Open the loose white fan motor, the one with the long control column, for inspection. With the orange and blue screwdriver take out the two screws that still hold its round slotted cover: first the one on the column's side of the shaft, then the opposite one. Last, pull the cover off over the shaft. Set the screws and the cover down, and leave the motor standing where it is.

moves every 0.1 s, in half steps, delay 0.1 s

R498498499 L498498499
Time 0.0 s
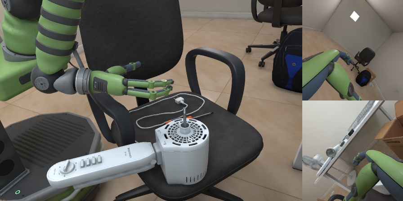C531 R497564391580517558557509418118t515472641i523610644m506610644e471470394 L427554570596527490487512402118t515527641i523390644m506390644e346457569

L498498499
L498496499
Re504502495 L498492499e500492500
R497500501 L498486499e502488501
Re509504491 L498480499e502482501
Re510506489 L497476501e502478501
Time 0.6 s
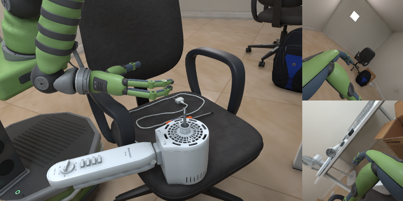C531 R496564391580517557557509418118t515472641i523610644m506610644e471470394 L427553569596527490487512402118t515527641i523390644m506390644e346456569

Re511504487 L497472501e500474500
Re511504487 L497468501e500470500
Re513506486 L498464499e502466501
Re514506485 L498460499e502460501
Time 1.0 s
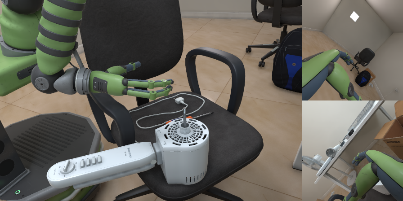C531 R496564391580517557557509418118t515472641i523610644m506610644e473471392 L427549570596527490487512402118t515527641i523390644m506390644e346452569

Re514506485 L498454499e503456499
Re512506484 L498452499e503454499
Re512506484 L498448499e500450500
R498500499e512506484 L497446501e500448500
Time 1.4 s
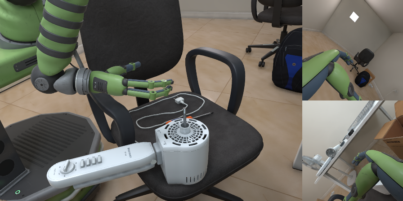C531 R496564391580517558557509418118t515472641i523610644m506610644e475471390 L427542569596527490487512402118t515527641i523390644m506390644e346445569

Re511506483 L497442501e500444500
Re510504485 L497440501e500442500
Re509504487 L498438499e500440500
Re507504486 L498438499e500440500
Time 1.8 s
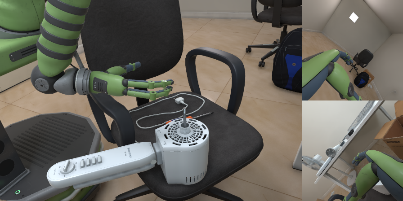C531 R497564391580517558557509418118t515472641i523610644m506610644e477472387 L427533570596527490487512402118t515527641i523390644m506390644e346437569

Re506502487 L498436499e501440498
Re503502488 L498436499e499438497
Re503502490 L498436499e497438496
Re502500492 L497436501e495438497
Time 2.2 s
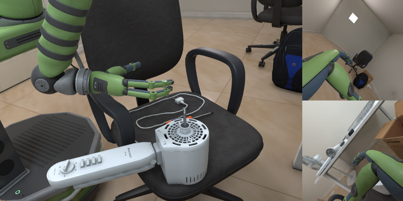C531 R497564391580517558557509418118t515472641i523610644m506610644e478473385 L427524569596527490487512402118t515527641i523390644m506390644e345427569

Re502500492 L497436501e496438498
Re499498493 L497436501e498438499
Re499498493 L498438499e500440500
Re498498495 L498440499e503442499
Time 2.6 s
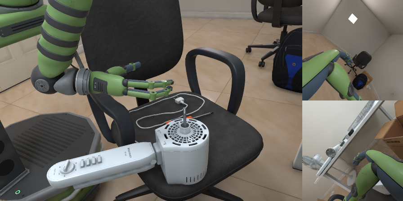C531 R496564391580517558557509418118t515472641i523610644m506610644e478473384 L427514570596527490487512402118t515527641i523390644m506390644e345417569

Re497498496 L498442499e504444502
Re495496496 L498446499e505448503
Re495496497 L497448501e507450504
Re495496497 L497452501e507454504
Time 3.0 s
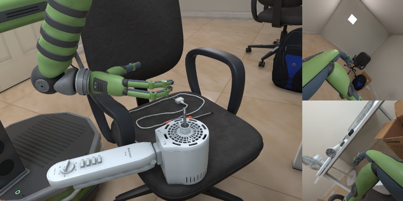C531 R496564391580517558557509418118t515472641i523610644m506610644e478472383 L427504569596527490487512402118t515527641i523390644m506390644e345408569

R499496502e494496499 L497456501e506456501
Re494496499 L498460499e503462499
Re496496500 L498464499e501466498
Re496496500 L498468499e500470500
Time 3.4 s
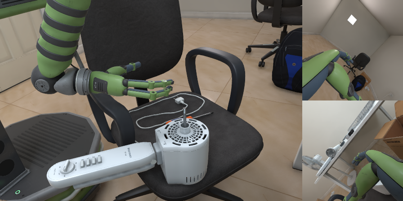C531 R497564391580517558557509418118t515472641i523610644m506610644e477472382 L427497570596527490487512402118t515527641i523390644m506390644e346401570

Re496496500 L498472499e500474500
R498496499 L497476501e500478500
L497482501e500482500
L497486501e501488498
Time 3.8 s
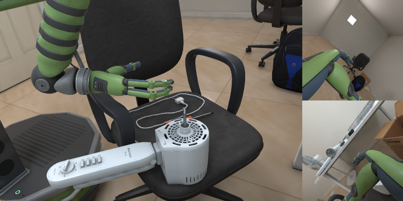C531 R497564392580517558557509418118t515472641i523610644m506610644e476471382 L428493569596527490487512402118t515527641i523390644m506390644e346396570

hold
hold
hold
hold
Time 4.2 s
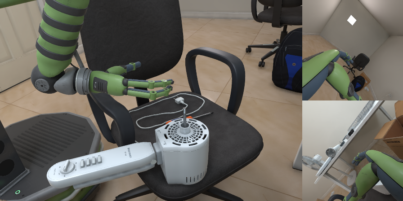C531 R497564391580517558557509418118t515472641i523610644m506610644e476471382 L428492570596527490487512402118t515527641i523390644m506390644e346395570

R506504525494502508500e501486498
R512512553485502517500e512474508
R522522587477504529500
R527530609471506537500
R531544620467506544500
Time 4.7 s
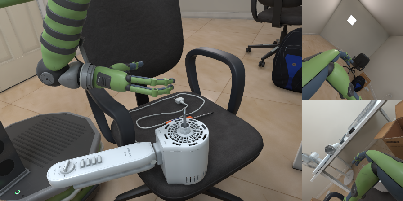C531 R498566397579526555555508417118t515472641i523610644m506610644e477468383 L427491569596527490487512402118t515527641i523390644m506390644e346395569

R531558620465506550500
R527576609464506551500
R523590598465506550500
R519602585467506549500
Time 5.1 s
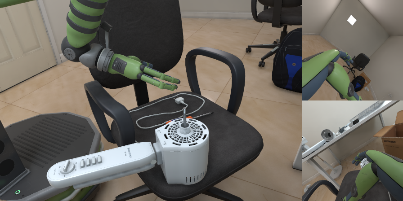C531 R503575413573551546551506414118t515472641i523610644m506610644e487464397 L428492570596527490487512402118t515527641i523390644m506390644e346395570

R516606572468506547500
R515598561472506544500
R512588553474506539500
R510572543481506531500
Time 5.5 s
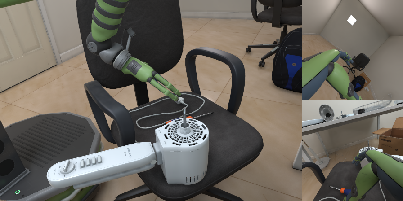C531 R505595427555577531546502411118t515472641i523610644m506610644e494468412 L428492570596527490487512402118t515527641i523390644m506390644e346395569

R507556535484504523500
R503536521490502515500
hold
hold
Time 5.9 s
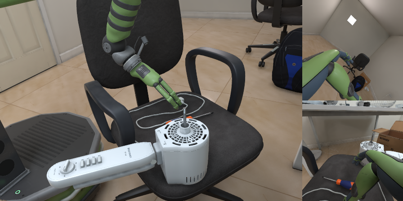C531 R506606433544587522544501410118t515472641i523610644m506610644e497472422 L428492570596527490487512402118t515527641i523390644m506390644e346395569

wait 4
R498496499
hold
hold
R498496499t501509503i500487501m500483500
Rt501505500
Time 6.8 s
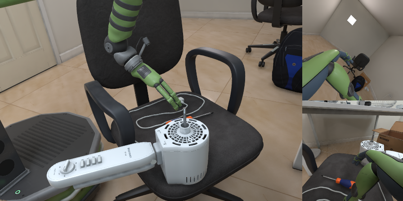C531 R506606433543588521544500410118t515472641i523610644m506610644e497472422 L428491570596527490487512402118t515527641i523390644m506390644e346395569

Rt501505501i500489501
Rt501505501i500493499
R498498499t501506503
hold
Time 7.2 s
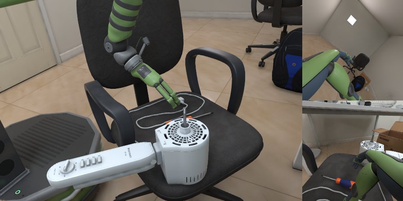C531 R506606433543588521544500410100t516480643i523596645m506594644e497472422 L428491570596527490487512402118t515527641i523390644m506390644e346395569

Rt500505502
Rt500505501
Rt501507501
Rt501510502
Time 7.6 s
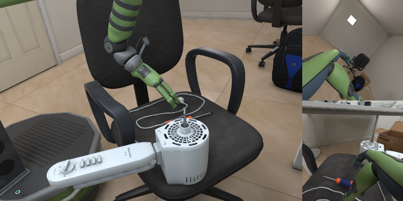C531 R506606433543588521544500410093t517485645i523593644m506594644e497472422 L428491570596527490487512402118t515527641i523390644m506390644e346395569

Rt502515502
Rt502516501
Rt502514500
Rt502516499
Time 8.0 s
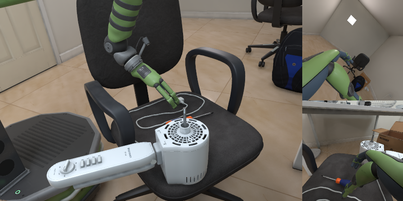C531 R506606433543588521544500410078t519501647i523593644m506594644e497472422 L428491570596527490487512402118t515527641i523390644m506390644e346395569

R498510499500502500500t502518499
R497530501
R498554504t501508500
R498574504500502500500
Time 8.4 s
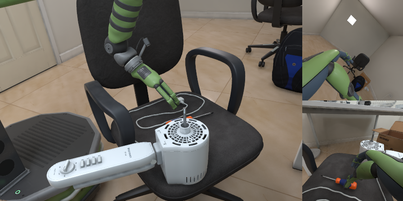C531 R506608433543588521543500410057t521522647i523593644m506594644e497474423 L428491570596527490487512402118t515527641i523390644m506390644e346395569

R498582504
R497580501
R497570501
R497558501e482556505
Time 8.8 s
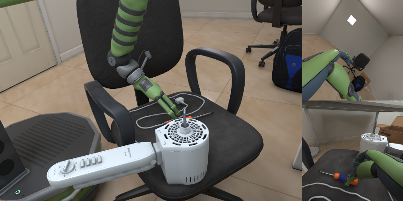C531 R506620433543588520542500409055t521523647i523593644m506594644e495485425 L428491570596527490487512402118t515527641i523390644m506390644e346395569

R499542502e486540502
hold
hold
hold
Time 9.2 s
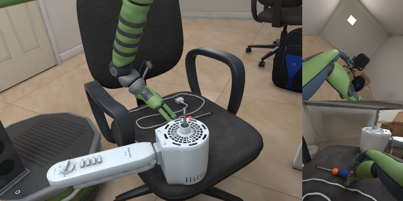C531 R506628433543588520542500409055t521523647i523593644m506594644e492492425 L428492570596527490487512402118t515527641i523390644m506390644e346395569

hold
hold
R498502499
R498506499
R498510499
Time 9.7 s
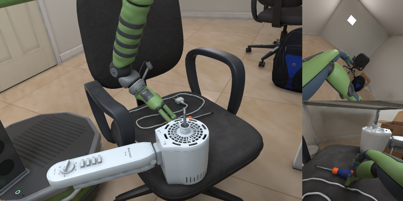C531 R506629433543588520542500409055t521523647i523593644m506594644e492493425 L428491570596527490487512402118t515527641i523390644m506390644e346395569

R498510499
R498510499
R498510499
R498510499
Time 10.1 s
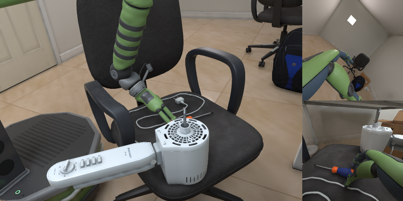C531 R506631433543588520542500409055t521523647i523593644m506594644e492494426 L428491570596527490487512402118t515527641i523390644m506390644e346395569

R498510499
R500508500
R500506500
hold
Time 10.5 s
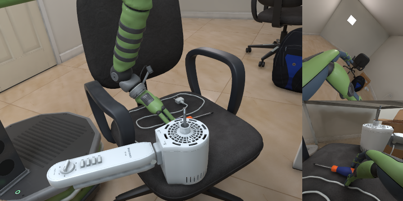C531 R506633433543588520542500409055t521523647i523593644m506594644e491496426 L428491570596527490487512402118t515527641i523390644m506390644e346395569

hold
R497500501500502500500
hold
hold
R498500499500500500500m499500501
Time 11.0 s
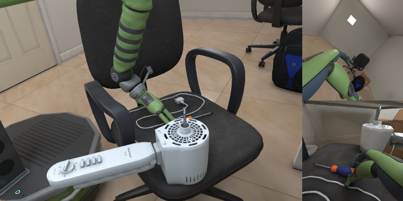C531 R506633433543588520542500409055t521523647i523593644m507594644e491496426 L428491570596527490487512402118t515527641i523390644m506390644e346395569

R498498499m498499501
R501494498
R501492498
Rm499499500
R501494498m500500499
